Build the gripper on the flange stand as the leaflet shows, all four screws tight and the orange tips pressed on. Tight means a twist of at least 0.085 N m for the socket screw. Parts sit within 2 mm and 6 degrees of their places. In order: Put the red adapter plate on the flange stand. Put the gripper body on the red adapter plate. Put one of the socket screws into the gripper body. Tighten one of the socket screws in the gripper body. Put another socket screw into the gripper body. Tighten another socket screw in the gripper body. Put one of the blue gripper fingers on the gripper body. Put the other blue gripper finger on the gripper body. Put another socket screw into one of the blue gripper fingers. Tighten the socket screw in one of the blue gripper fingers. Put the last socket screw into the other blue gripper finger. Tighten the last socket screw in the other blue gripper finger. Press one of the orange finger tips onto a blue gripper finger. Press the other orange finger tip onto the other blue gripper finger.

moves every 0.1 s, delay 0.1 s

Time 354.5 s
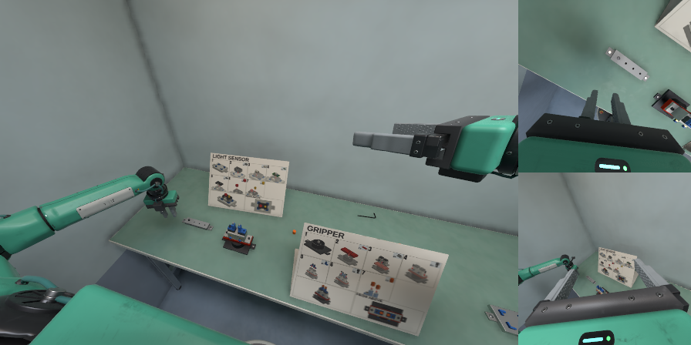C539 R547530316449531580585510551110e641582275 L402653365500600502599500512026e354584288 E515540

hold
hold
hold
hold
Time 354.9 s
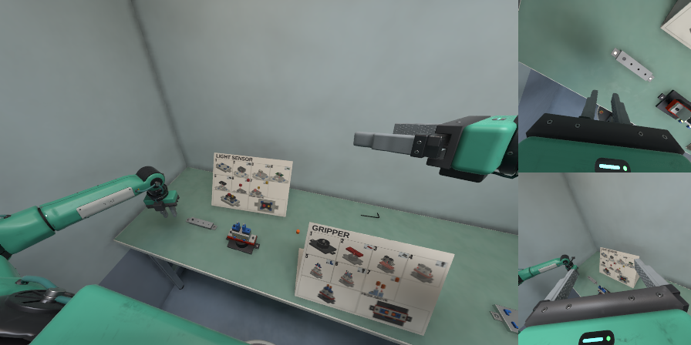C539 R547530316448531580585510551110e638582275 L402653365500600502599500512026e351584287 E515540

hold
L501496502500506500500
R500499498 L505493506500514500500
L509498511500522500500
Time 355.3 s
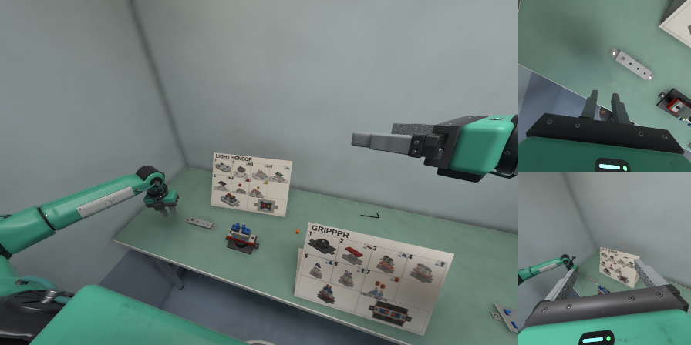C539 R547530316448531580585510551110e638582275 L402652366500600501600500506026e351584287 E515540

L511507514500529500500
L511512516500532500500
L510513516500533500500
L510514514500533500500
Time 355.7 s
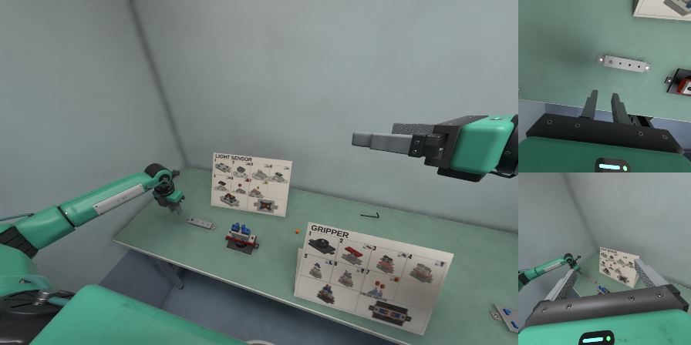C540 R547530316448531580585510551110e637582275 L405656372500600501594500465026e355590292 E515540

L510514513501533500500
L509515512501533500500
L508516512500533500500
L508517511500533500500
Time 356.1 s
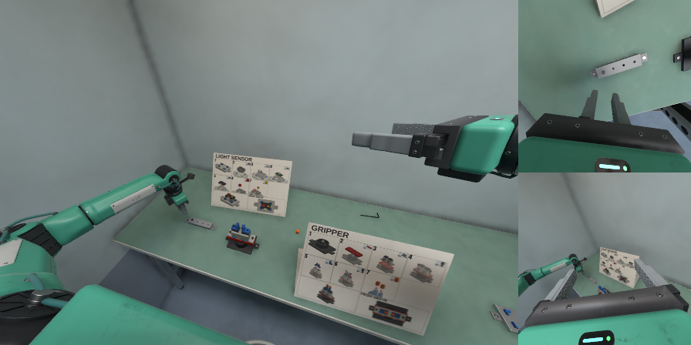C540 R547530316448531580585510551110e637582275 L409662378501600501567500425026e360596298 E515540

L507518510500532500500
L505517507500529500500
L504515504501524500500
L502514502501517500500
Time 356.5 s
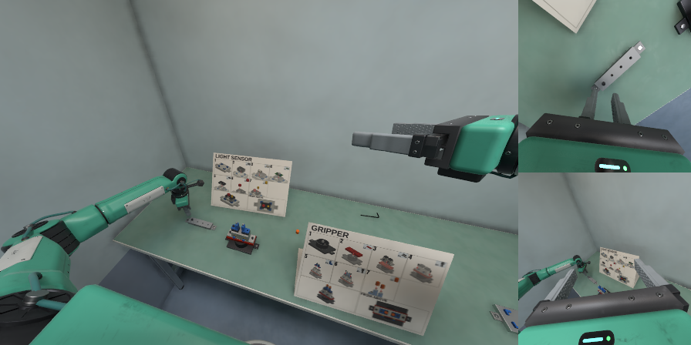C540 R547530316448531580585510551110e637582275 L411670382500600500528499404026e366600302 E515540

L502514500500510500500
L501509499500505500500
hold
L500499499
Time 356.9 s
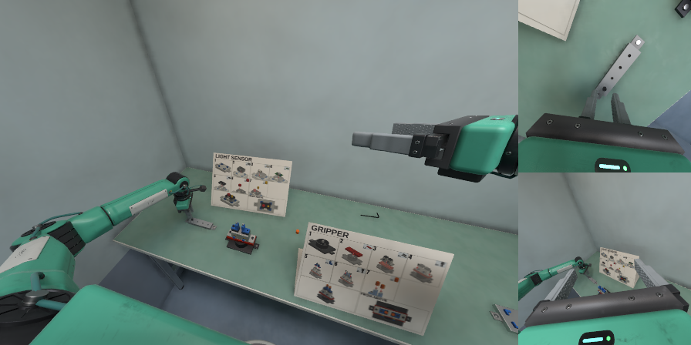C540 R547530316448531580585510551110e637582275 L412675383500600500515500401026e367602303 E515540

hold
L501501499
L502512499
L503523498
L503522498
